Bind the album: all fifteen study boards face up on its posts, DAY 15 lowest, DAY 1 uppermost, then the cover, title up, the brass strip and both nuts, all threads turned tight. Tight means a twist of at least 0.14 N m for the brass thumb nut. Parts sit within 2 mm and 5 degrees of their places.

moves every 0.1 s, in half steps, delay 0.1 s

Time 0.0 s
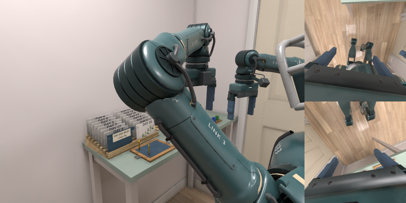C513 R587560414499600499413499451110e661519424 L534544378500600499587500549110e501511314

hold
R500496500 L500498500
R500490500e500490500 L500490500e500490500
R500480500e500478500 L500478500e500478500
R500470500e500466500 L500468500e500466500
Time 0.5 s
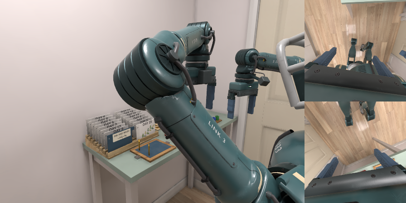C513 R587557414499600499413499451110e661516424 L534541378500600499587500549110e501508314

R500460500e500460500 L500460500e500460500
R500452500e498458500 L500452500e502458500
R500450500e498458498 L500450500e502458502
R500454500e498458498 L500454500e502458502
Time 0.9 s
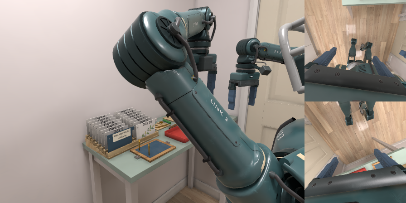C513 R587549414499600499413499451110e661510424 L534532378500600499587500549110e501501314

R500456500e500458500 L500458500e500458500
R500460500e500460500 L500460500e500458500
R500462500e500460500 L500462500e498460500
R500462500e500460500 L500462500e500460500
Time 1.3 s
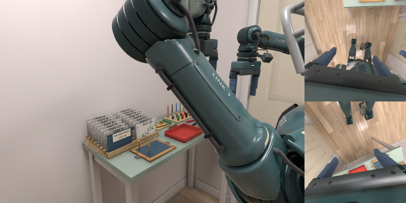C513 R587538414499600499413499451110e661498424 L534522378500600499587500549110e501490314

R500458500e500460500 L500460500e500460500
R500460500e500460500 L500460500e500460500
R500460500e500460500 L500458500e500460500
R500462500e500460500 L500462500e500460500
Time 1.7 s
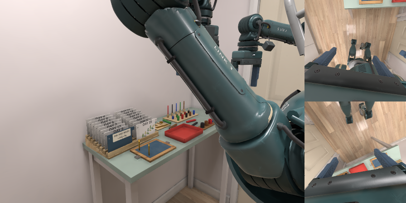C513 R587529414499600499413499451110e661489424 L534513378500600499587500549110e501481314

R500460500e500460500 L500462500e500460500
R500460500e500460500 L500460500e500460500
R500460500e500460500 L500460500e500460500
R500462500e500460500 L500462500e500460500
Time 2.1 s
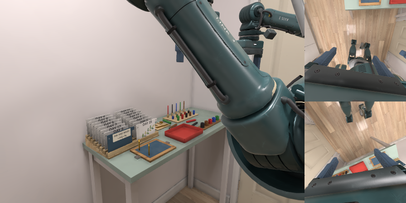C513 R587520414499600499413499451110e661480424 L534504378500600499587500549110e501472314

R500462500e500460500 L500462500e500460500
R500462500e500462500 L500462500e500460500
R500460500e500462500 L500460500e500460500
R500460500e500462500 L500460500e500462500
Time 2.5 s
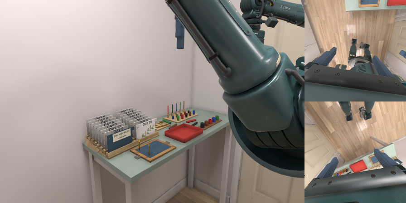C513 R587513414499600499413499451110e661474424 L534497378500600499587500549110e501466314

R500466500e500462500 L500466500e498462500
R500476500e502464502 L500476500e496464498
R500486500e502478502 L500486500e496476498
hold
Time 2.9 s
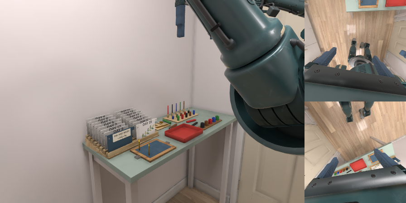C513 R587506414499600499413499451110e661464424 L534490378500600499587500549110e501456314

hold
hold
hold
hold
R507512507500512500460
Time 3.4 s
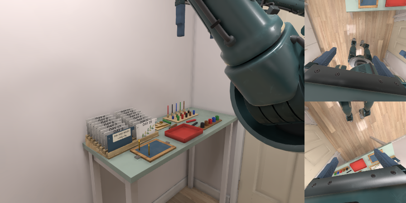C513 R587506414499600499413499451110e661465424 L534490378500600499587500549110e501456314

R517526516500526500460
R526540523500540500460
R532548527500548500460
R533554531500554500460e540516502
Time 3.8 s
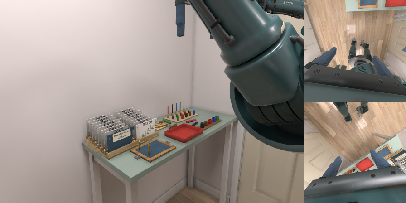C513 R592514418499600499403499477080e667468426 L534490378500600499587500549110e501456314

R535556531500556500460e540514500
R535556531500556500460e540518500
R535554531500556500460e536520501
R535554531500556500464e534522501
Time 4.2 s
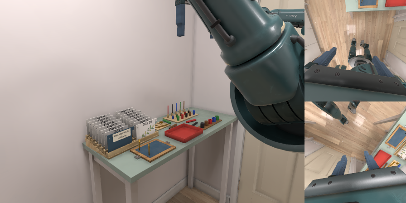C513 R599525424499600499401499514048e674471426 L534490378500600499587500549110e501456314

R535556531500556500500
R535556531500556500500
R533556531502556500500
R533556531502556498500
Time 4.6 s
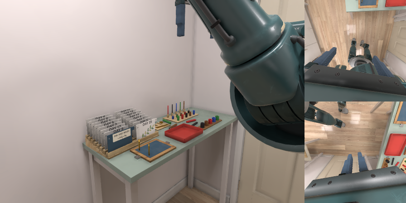C513 R608539432499600500419499559017e683478426 L534490378500600499587500549110e501456314

R535556531500554500500e529540507
R535556531500554500500e533554511
R535556531500556500500e531554509
R535556531500556500500e528552505
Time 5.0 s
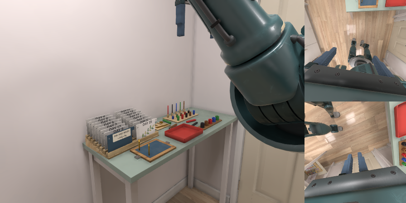C513 R614550438499600500446500584017e688485428 L534490378500600499587500549110e501456314

R535554531500556500500e526548500
R531550529502550498500e522542500
R526542525502542498500e520540500
R520532518500532500500
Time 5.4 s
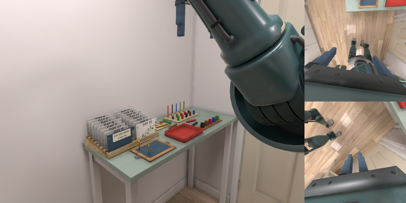C513 R622562445500600500483500599017e694496428 L534490378500600499587500549110e501456314

R515522511500522500500
R507510507502512500500
hold
R500500500500500500500
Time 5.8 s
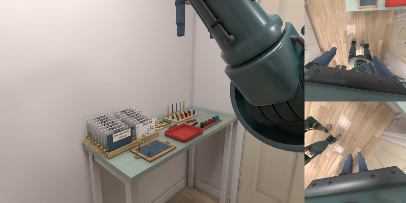C513 R624566447500600500498500600017e697500427 L534490378500600499587500549110e501456314

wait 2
L502502502
L507504507500498496500
L515510513503496492500
L522514518505494486500
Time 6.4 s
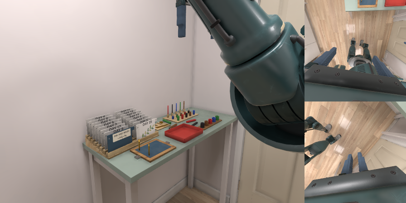C513 R624566447500600500498500600017e697500427 L536490379502600500587498550110e501456315

L532518525504490482500
L539522530504486478500
L547524535504484474500
L555524537505482468500
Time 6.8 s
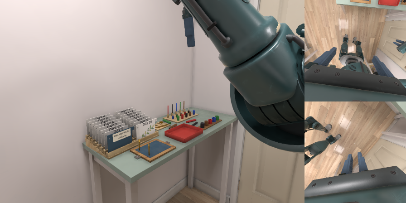C513 R624566447500600500497500600017e697500427 L545495386519598504580482558110e499458319

L562524542503478464500
L570522545500474460500
L574518547498470456500
L576514549495464451500
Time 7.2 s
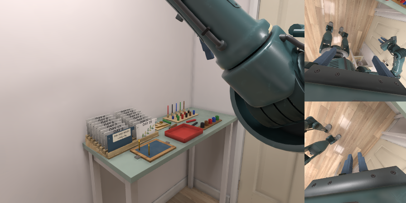C513 R624566447500600500497500600017e697500427 L560500395545589510559462572110e496462325

L576510551491460447500
L573504553485456442500
L567500554480454440500
L561496558476450437500
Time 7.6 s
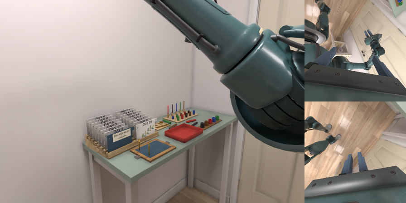C513 R624566447500600500497500600017e697500427 L576502406573566521514457589110e493468333

L551494561472448437500
L538494566466446437500
L524498569462446434500
L510506569458444434500
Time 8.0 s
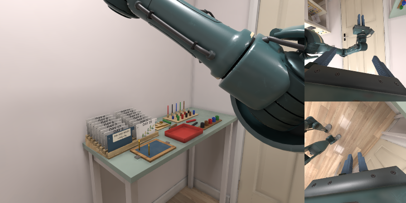C513 R624566447500600500497500600017e697500427 L585501420584536540462488592110e491475340

L496514568454442435500
L484524565454444437500
L472536560453444439500
L463550555453444441500e490550525
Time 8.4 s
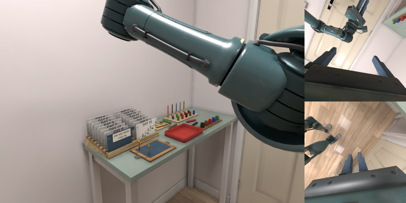C513 R624566447500600500497500600017e697500427 L582506435573517566434543562110e488485346

L456560546453444445500e494546524
L452566536455444448500e492546519
L449576525456446452500e494544518
L448582515460448458500
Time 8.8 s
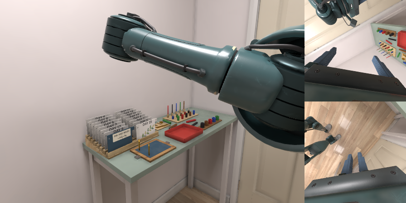C513 R624566447500600500497500600017e697500427 L572521443547521585444582511110e487496351

L449584505461450462500
L452582496465452467500
L457578486467456471500
L462574480470458475500
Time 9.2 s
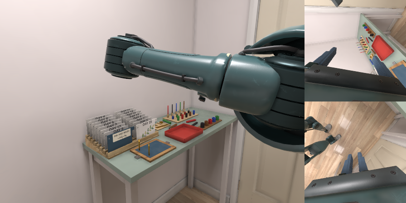C513 R624566447500600500497500600017e697500427 L562539443522537590470591470110e486505354

L466566477474462479500
L470558475477466484500
L474550475481472488500
L480542476485478491500
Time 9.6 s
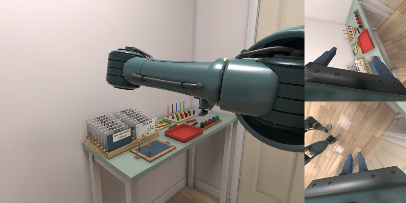C513 R624566447500600500497500600017e697500427 L555553437505551586492586449110e486511355

L484532480489482493500
L489522485490486495500
L495512491494492497500
hold
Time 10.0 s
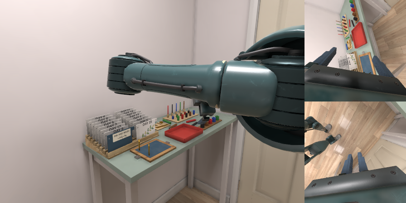C513 R624566447500600500497500600017e697500427 L552558434498557582501582443110e487513355

L498502500
hold
L500500500
hold
B503499504
B509498513
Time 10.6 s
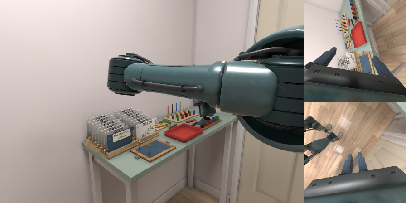C513 R624566447500600500497500600017e696500428 L552558434498557582502582443110e486513355

B517496524
B525494535
B533492546
B539490555
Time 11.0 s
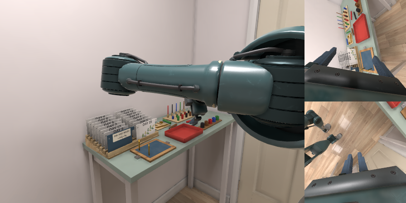C513 R609566458500600500487500599017e683500447 L538558438489557581508582444110e481513353

B544490562
B549490568
B552489572
B554488575
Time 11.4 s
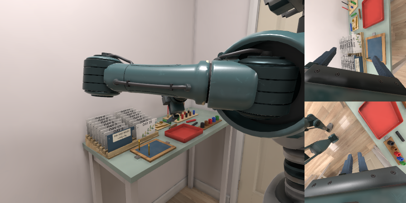C513 R580566475500600500470500595017e659500472 L514558442475557578517582446110e474513349

B555489577
B554489576
B552489573
B548490568
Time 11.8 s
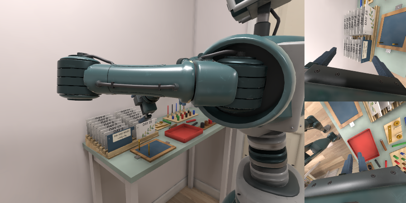C513 R538566488500600500448500585017e616500503 L481558440457557570530582451110e465513341

B544491563
B540491556
B533492547
B526494537
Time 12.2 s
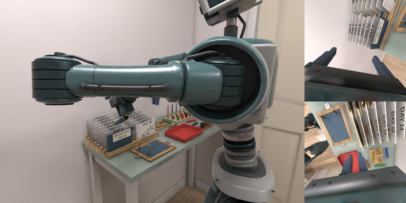C513 R500566490500600500432500573017e567500523 L454558433444557560539582458110e457513331

B518495527
B510497515
hold
hold
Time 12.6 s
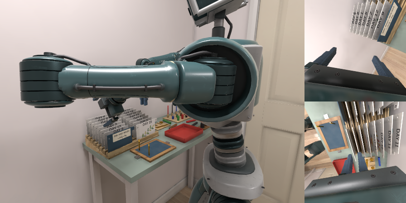C513 R490566490500600500428500570017e556500526 L448558430441557557541582460110e456513328

R504524496500498500500 L521500512 B500500500
R505552492500496500500 L541504530500498500500
R505576490500496500500 L560508548
R505582490500496500500e482536502 L575508555500496500500
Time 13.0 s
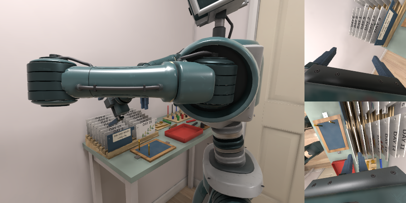C513 R491573488500600500427500568017e555502527 L454559434441557557541582461110e455514333

R505574492e484532502 L577508553
R502560496500498502500e490518501 L568508549498496500500
R500542498 L547506533
R502530498500500500483 L530502521
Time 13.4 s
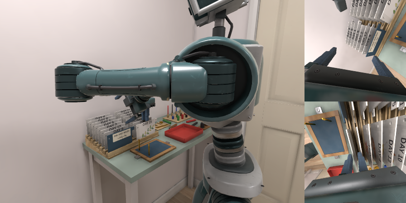C513 R492590487500600500425500567017e551508527 L471561445439558554542582461110e457518358

R500514500 L513500509
R500504500
hold
hold
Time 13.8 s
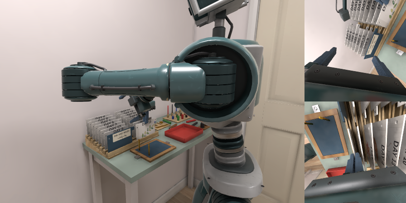C513 R492591487500600500426500567002e550509527 L473561446439558554542582461110e457518360

hold
R498496502
R498478502
R498456502
R498434500
